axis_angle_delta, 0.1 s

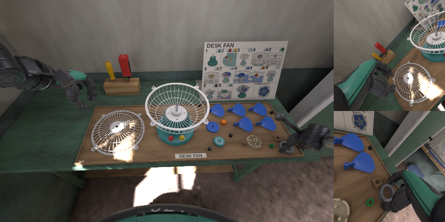R 373 -512 855, 0 0 -100, 53 -85 0, 53, tips 15 10 125, 24 78 126, 6 79 125, -10 40 66, -22 39 60. L 410 253 1090, 0 0 -100, -98 22 0, 23, tips 15 -28 124, 24 -66 125, 7 -65 126, -10 -40 66, -21 -39 60. Base. Head 0 49. Camera 88 0 1426, 64 0 -77, 0 -100 0

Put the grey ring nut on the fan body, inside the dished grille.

right position: 0.0 0.0 0.0; gripper: 4.6; thumb: 0.0 0.2 0.0; index: 0.0 -0.5 0.0; middle: 0.0 -0.5 0.0; ring: 0.0 0.0 -0.1; little: 0.0 0.0 0.0
left gripper: 2.2; thumb: 0.0 0.0 0.0; middle: 0.0 0.0 0.0; ring: 0.0 -0.1 0.0; little: 0.0 0.0 -0.1
base: 0.0 0.0 0.0
head: 0.0 -0.1
